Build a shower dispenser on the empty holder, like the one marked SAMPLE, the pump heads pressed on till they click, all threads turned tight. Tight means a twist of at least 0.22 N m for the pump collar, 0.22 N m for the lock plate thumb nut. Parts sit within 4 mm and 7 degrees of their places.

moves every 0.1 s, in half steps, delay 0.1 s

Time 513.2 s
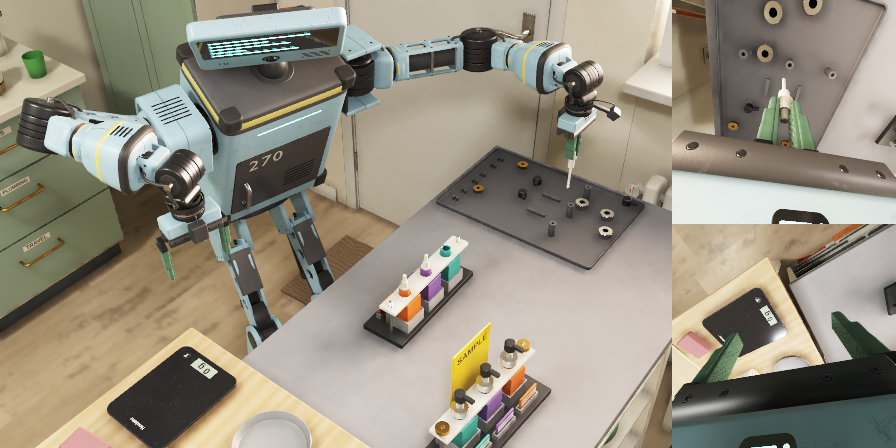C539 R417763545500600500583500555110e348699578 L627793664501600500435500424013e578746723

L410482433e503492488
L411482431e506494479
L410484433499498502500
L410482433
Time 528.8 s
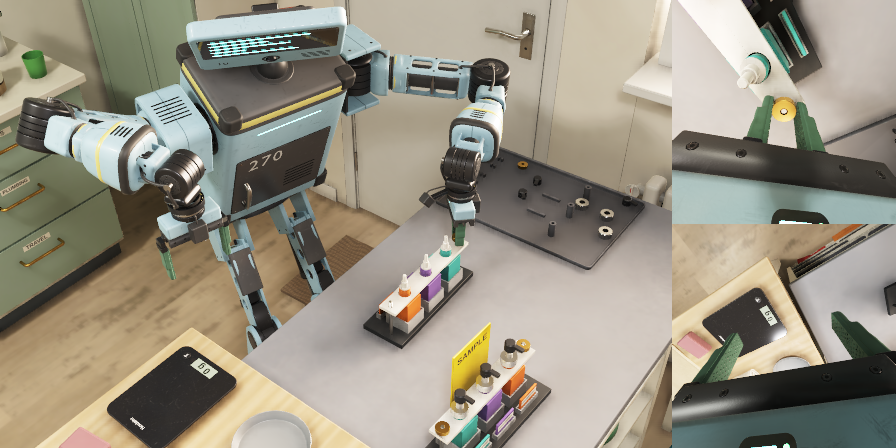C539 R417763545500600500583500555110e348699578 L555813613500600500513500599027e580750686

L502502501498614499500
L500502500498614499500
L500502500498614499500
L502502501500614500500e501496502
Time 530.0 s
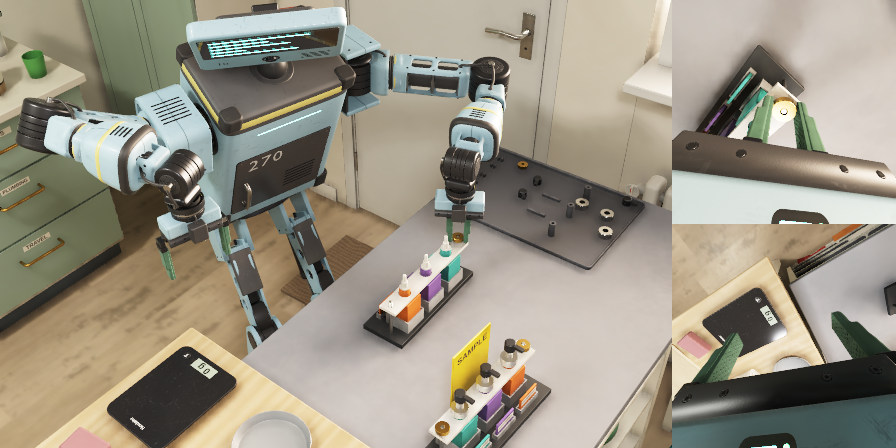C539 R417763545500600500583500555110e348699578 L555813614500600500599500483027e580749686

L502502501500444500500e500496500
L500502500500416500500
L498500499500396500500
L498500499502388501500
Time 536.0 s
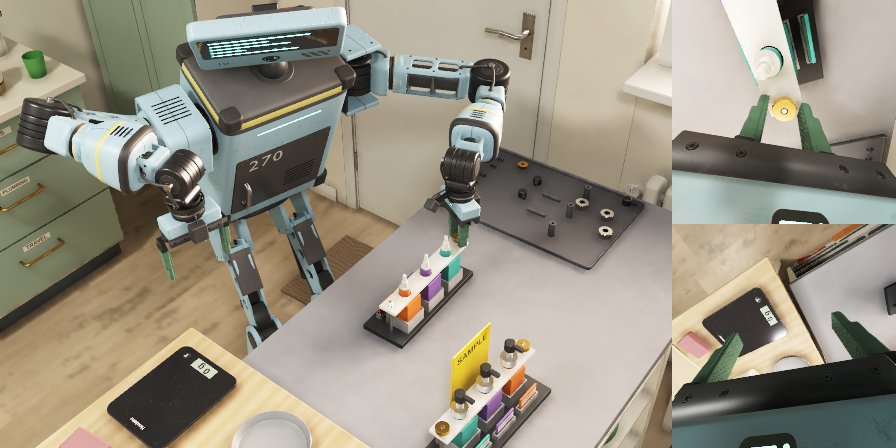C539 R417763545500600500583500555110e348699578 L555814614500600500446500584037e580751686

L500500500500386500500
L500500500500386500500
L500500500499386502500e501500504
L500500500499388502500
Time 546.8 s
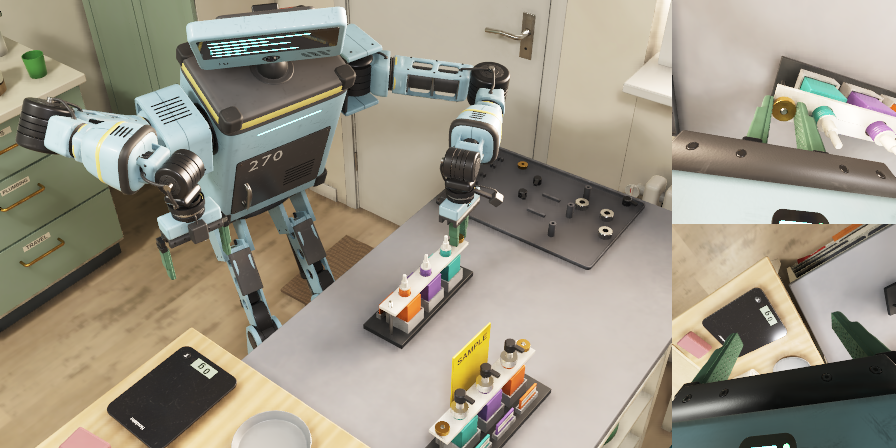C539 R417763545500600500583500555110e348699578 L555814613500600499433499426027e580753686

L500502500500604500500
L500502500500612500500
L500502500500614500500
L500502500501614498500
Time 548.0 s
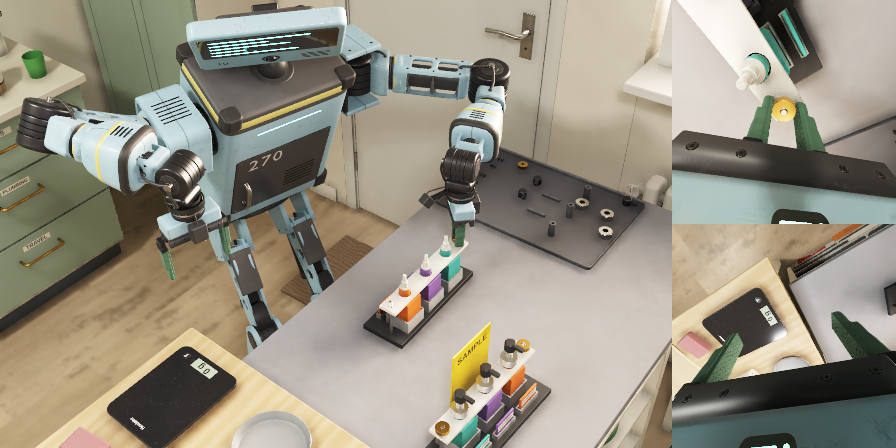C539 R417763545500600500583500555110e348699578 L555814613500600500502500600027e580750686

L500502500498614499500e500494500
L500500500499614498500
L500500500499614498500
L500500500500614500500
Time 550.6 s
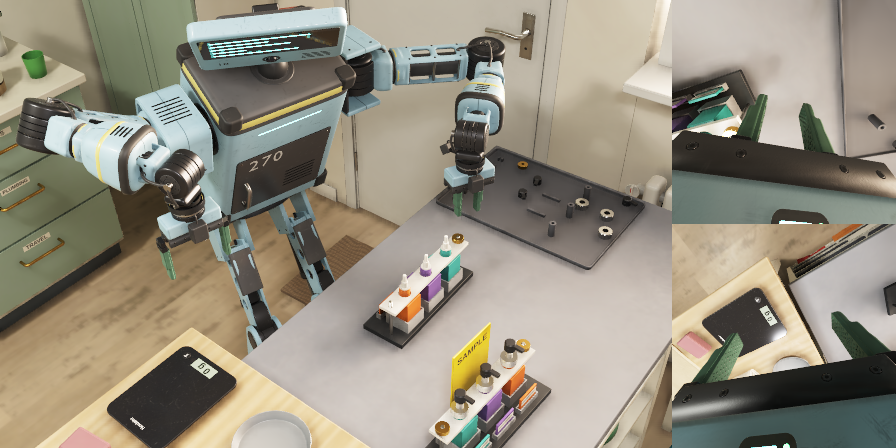C539 R417763545500600500583500555110e348699578 L565811641500600500588500547041e580748716

L542522598502430501500
L543520596500432500500
L547520595501432498500
L550522592502430501500
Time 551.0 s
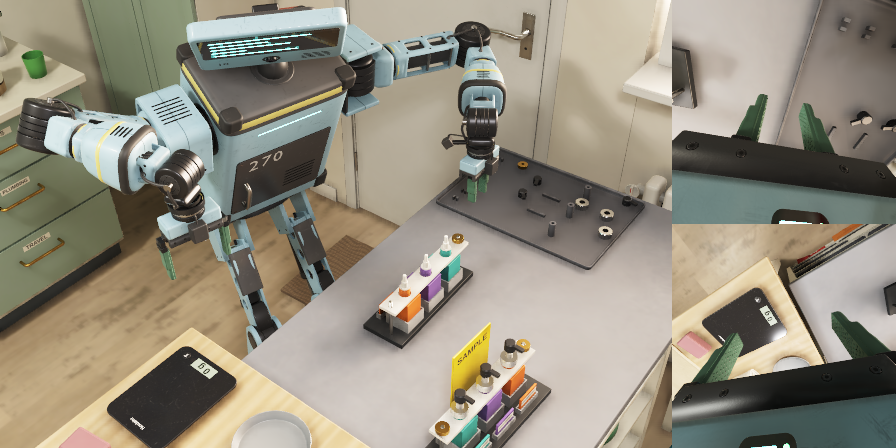C539 R417763545500600500583500555110e348699578 L574816662500600500553500585041e572747738

L552522591502430501500
L554522591500432500500e458494565
L556522592501432498500e459500560
L557520590501432498500
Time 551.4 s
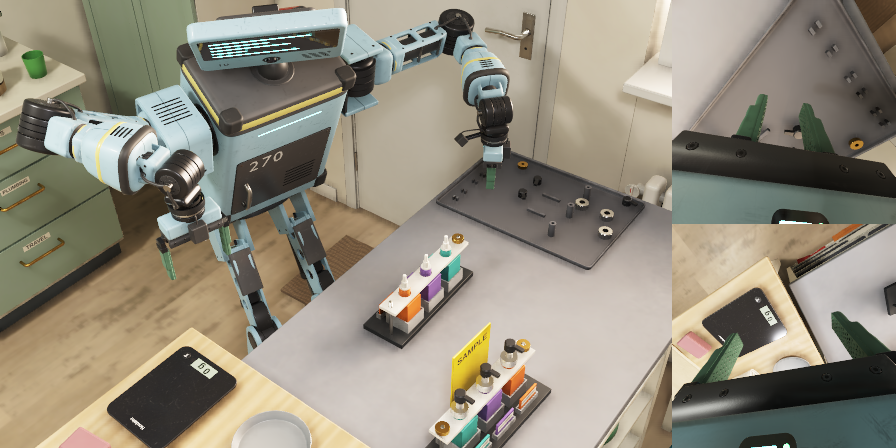C539 R417763545500600500583500555110e348699578 L586821682500600501502499600041e563746753

L560520586500432500500
L559524588500432500500
L562520587501432498500
L562520585501432498500e483502516
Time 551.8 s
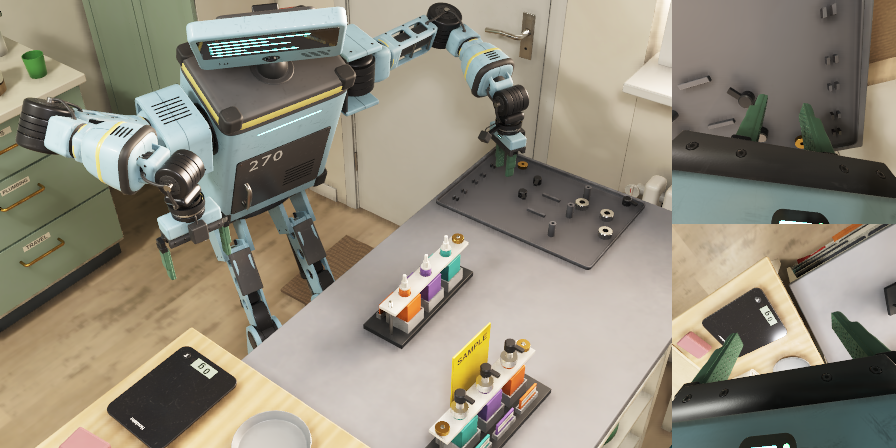C539 R417763545500600500583500555110e348699578 L600825701500600500452500588041e557745760

L558520578500438500500e492506508
L552516568500446500500e497504503
L540512550501458498500e500500500
L528510534501470498500e500502500
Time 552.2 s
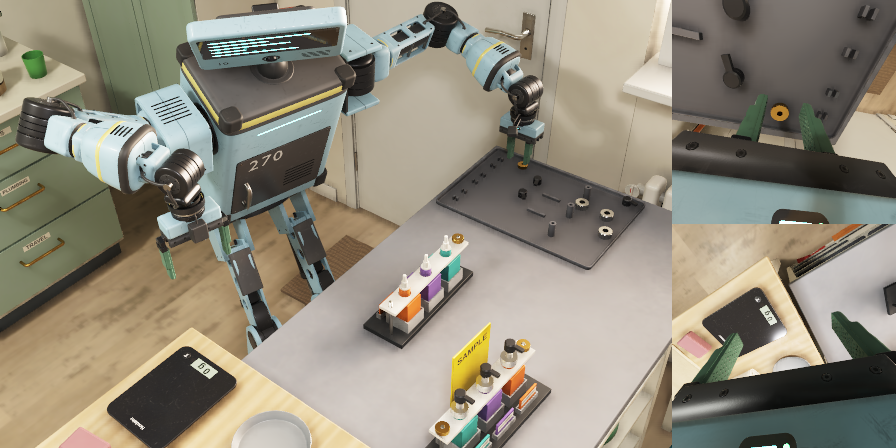C539 R417763545500600500583500555110e348699578 L611829716500600500421500561041e555745761

L517506523502482499500
L513502514500488500500
L506502508500492500500
L505502505
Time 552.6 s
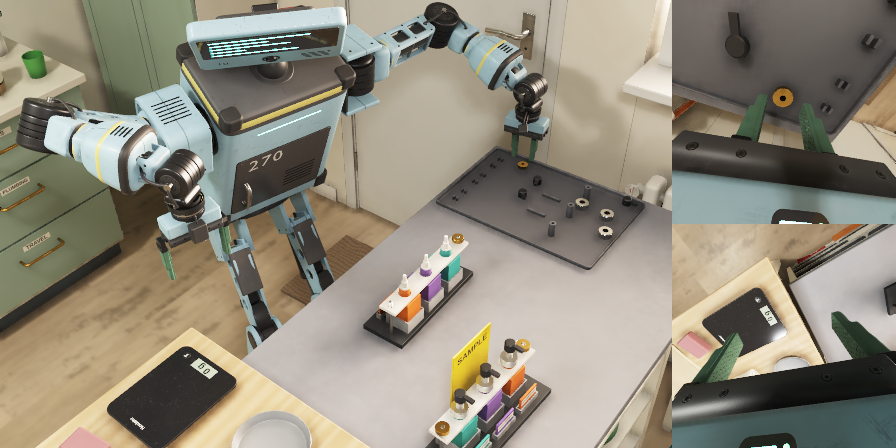C539 R417763545500600500583500555110e348699578 L614830720500600500414500552041e556746761

hold
hold
hold
L500508500
L500518500
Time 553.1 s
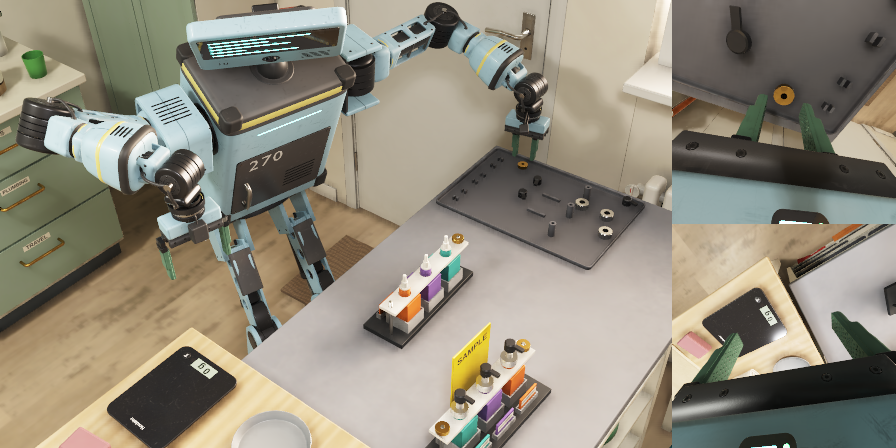C539 R417763545500600500583500555110e348699578 L614830720500600500414500551041e556746760

L500530500
L500538500
L500532500
L500522500
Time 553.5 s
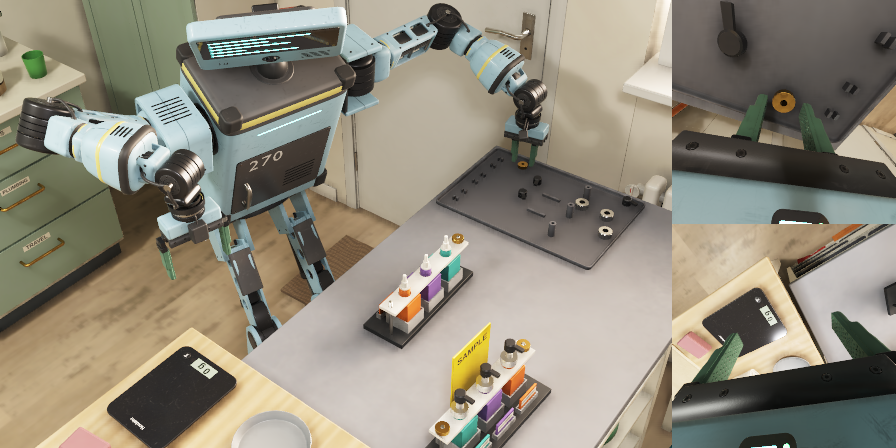C539 R417763545500600500583500555110e348699578 L614837720500600501414500551041e558746758

L500512500
hold
hold
L500498500500500500460
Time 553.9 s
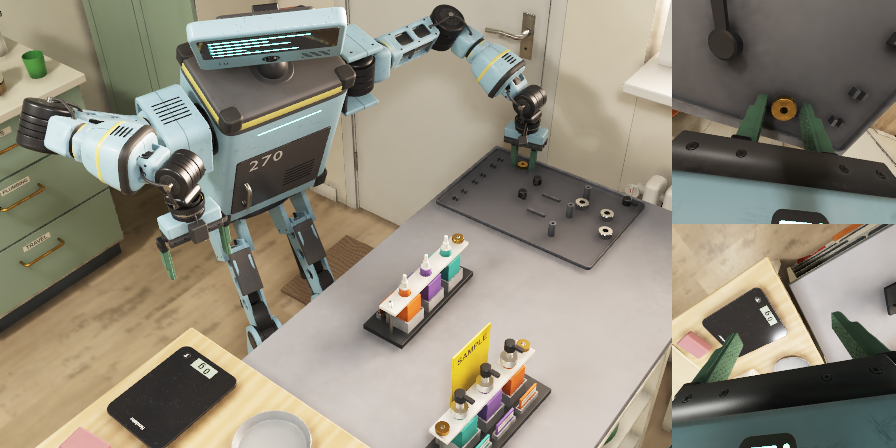C539 R417763545500600500583500555110e348699578 L614839720500600501414500551041e559746757

hold
L500500500
hold
hold
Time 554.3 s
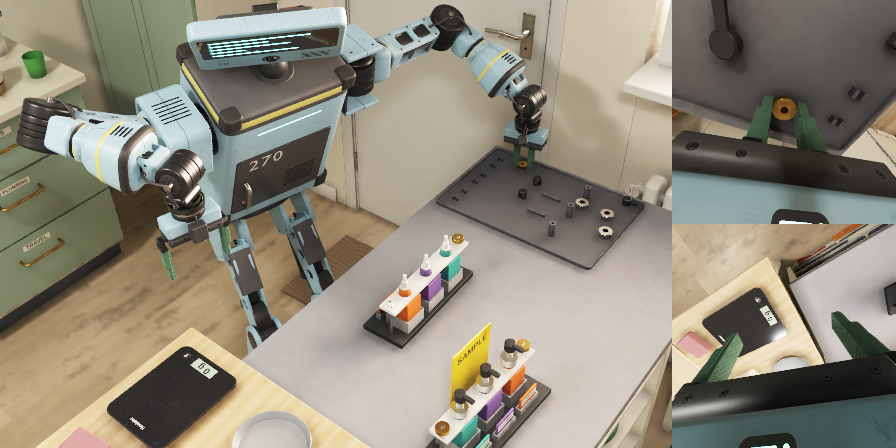C539 R417763545500600500583500555110e348699578 L614839720500600501414500551027e559746758

hold
L500490500
L497476497500498500500
L482464483500490500500
L466460464500480500500e480500520
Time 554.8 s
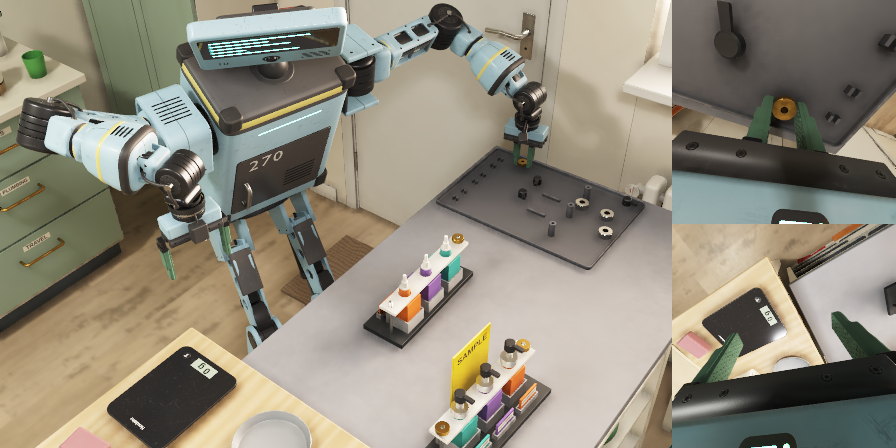C539 R417763545500600500583500555110e348699578 L612834718500600500413500549027e557745759

L448462447500470500500
L434466431500462500500
L425470424499460502500
L423472424499458502500e502500499
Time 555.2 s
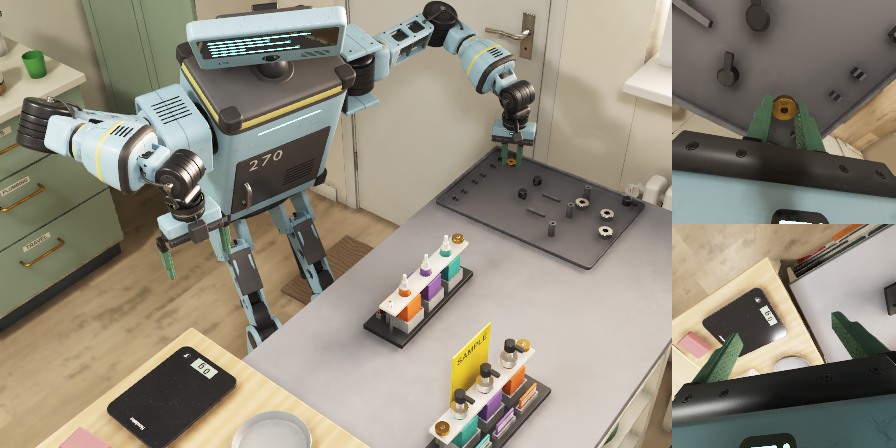C539 R417763545500600500583500555110e348699578 L601828707501600501404500528027e555745761

L426474422498456501500e508506492
L427476418498456499500e520506480
L427476418500456500500e529506470
L429476419499456502500
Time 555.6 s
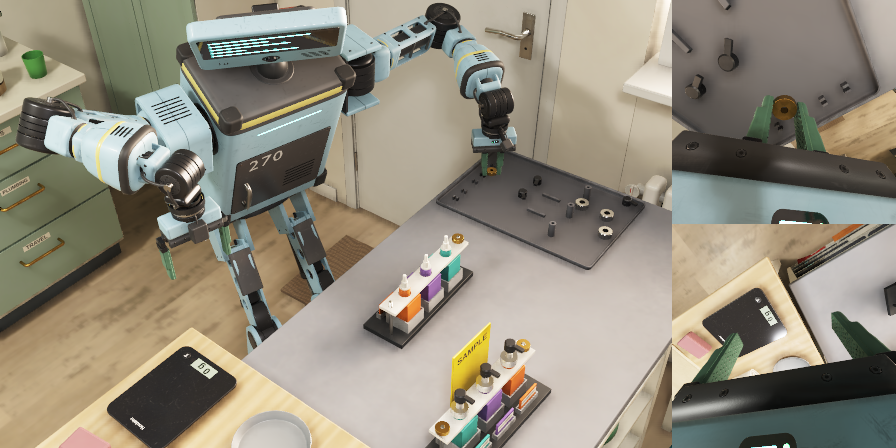C539 R417762545500600500583500555110e348699578 L584822689501600500400501496027e557745759

L429476419499456502500
L429474417499456502500
L429476417499456502500
L431476415499456502500
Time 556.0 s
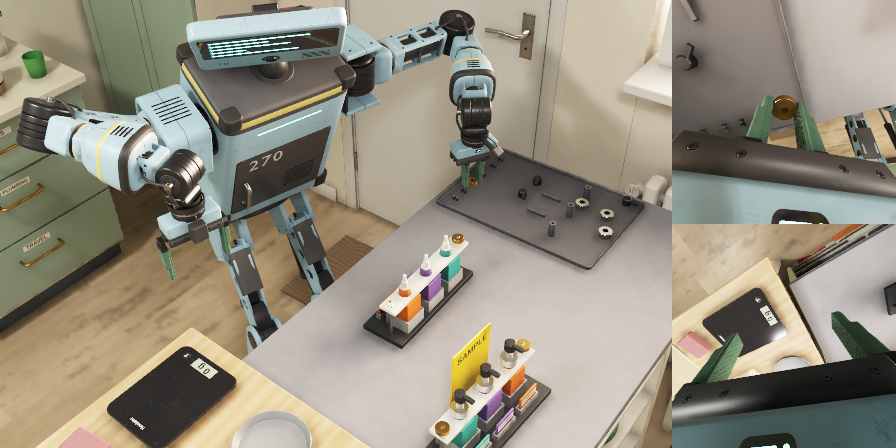C539 R417763545500600500583500555110e348699578 L567816669500600500408500460027e568747745

L434476412500456500500
L436474413500456500500e546500396
L439474411500454500500e540492389
L439474409499454502500e531490382
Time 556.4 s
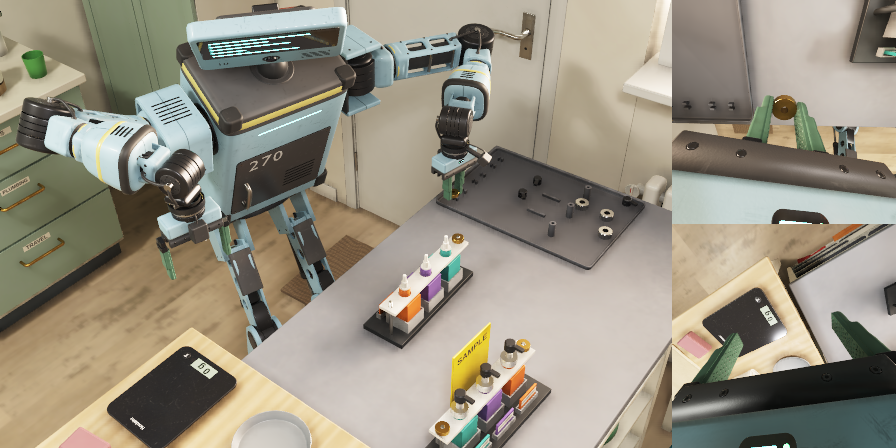C539 R417763545500600500583500555110e348699578 L553810650500600500427500432027e578746722

L440476407499456502500e522492378
L444476408500456500500e512492377
L447474405498456499500e501490378
L447474405498456501500e490488381
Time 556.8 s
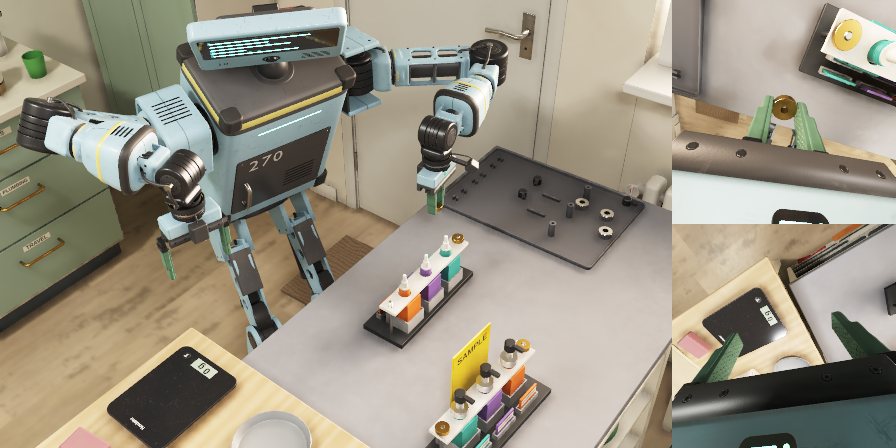C539 R417763545499600500583500555110e348699578 L540805630500600500453500412027e581744695

L451474404499456502500
L456474401500456500500
L456476399500456500500
L459476398500456500500
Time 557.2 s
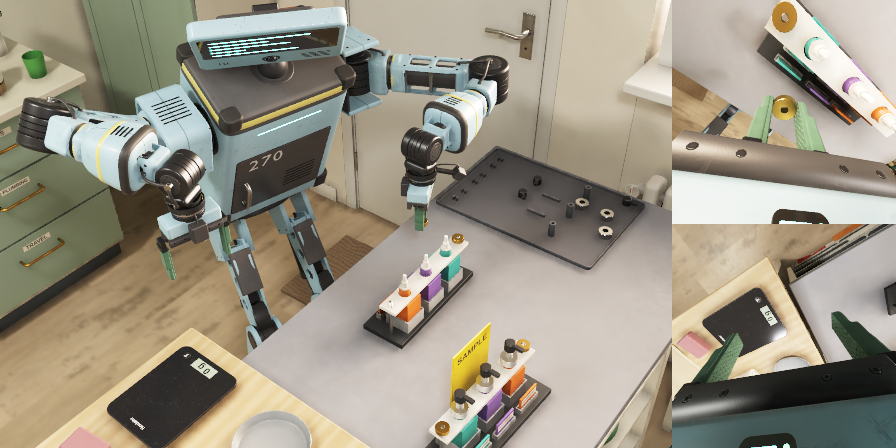C539 R417763545499600500583500555110e348699578 L531800611500600500480500402027e577743676

L461474398498458499500
L463474399498458499500
L463476399498458499500e444482417
L463480399500458500500e437484419
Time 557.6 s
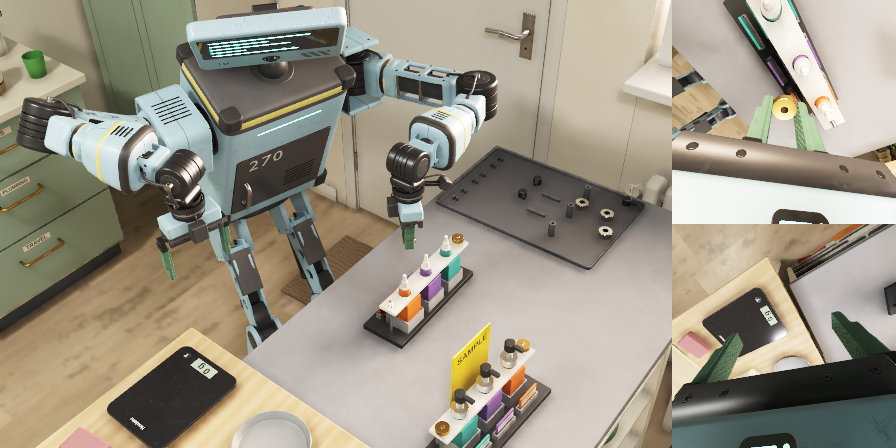C539 R417763545499600500583500555110e348699578 L521794586500600500517500401027e564739650

L463490399500456500500e430492421
L464506401498458499500
L472528420498466499500
L480550443498476499500
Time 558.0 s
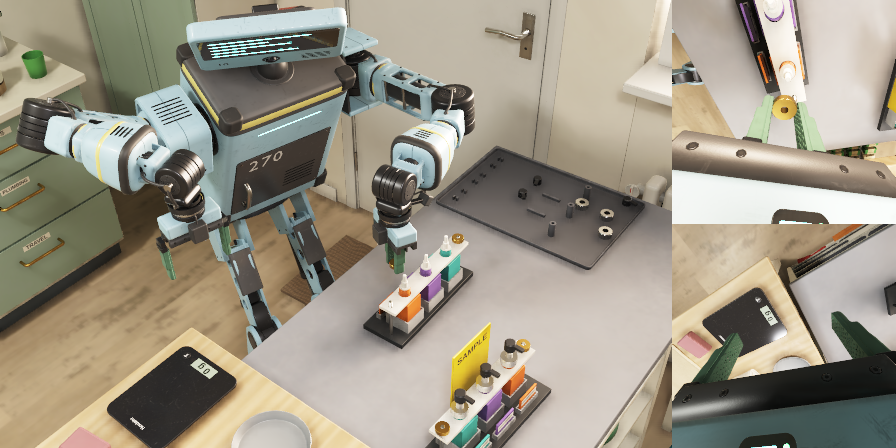C539 R417763545500600500583500555110e348699578 L514793567500600500543500410027e552739637

L490554466498486499500
L498544485
L501532496
L502522501
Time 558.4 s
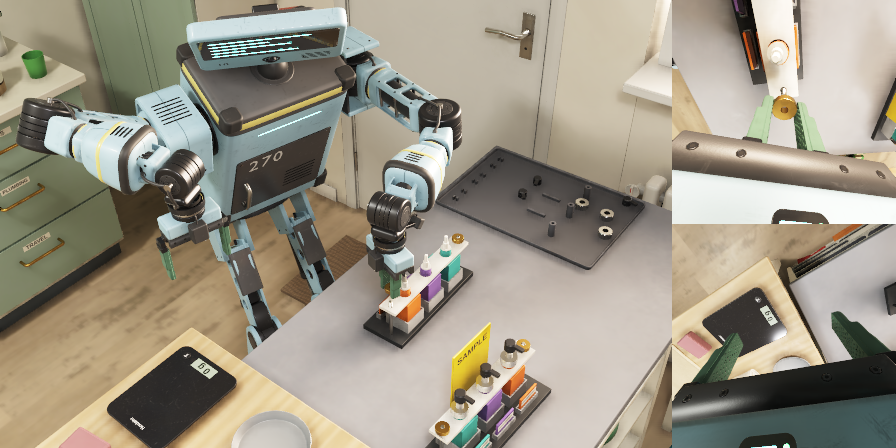C539 R417763545500600500583500555110e348699578 L512804561500600500551500414027e544744631

L501514502
L500508500
hold
L500500500
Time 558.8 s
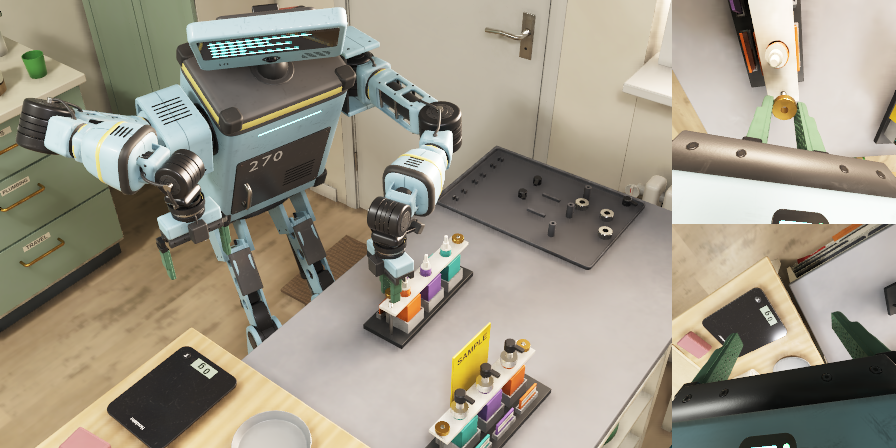C539 R417763545500600500583500555110e348699578 L512806561500600500551500414027e544746631

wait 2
L499506502
L498514501498498499500
L498516501
L499516502
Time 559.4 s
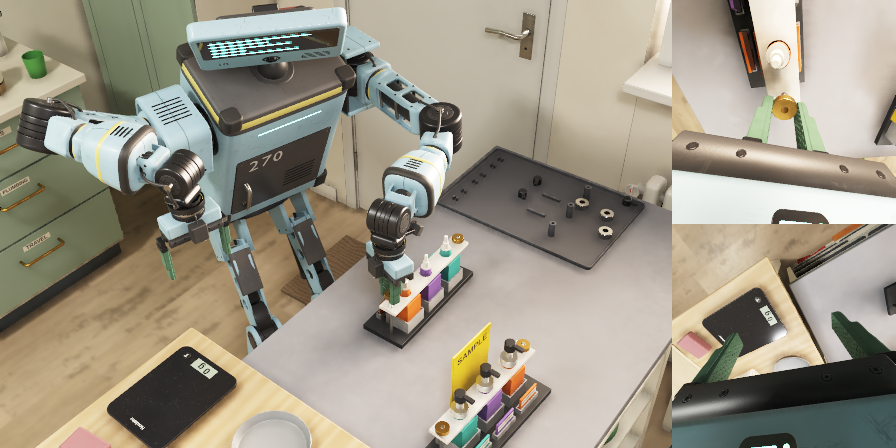C539 R417763545500600500583500555110e348699578 L512809561500600499552499414027e544747631

L500516500
L500516500
L500516500
L501518502
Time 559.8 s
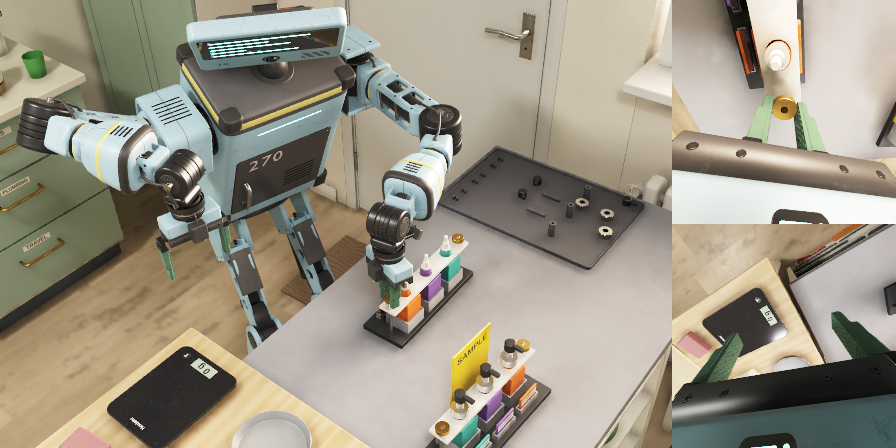C539 R417763545500600500583500555110e348699578 L512812561500600498551498414027e544749631

hold
hold
hold
L501502502500526500500
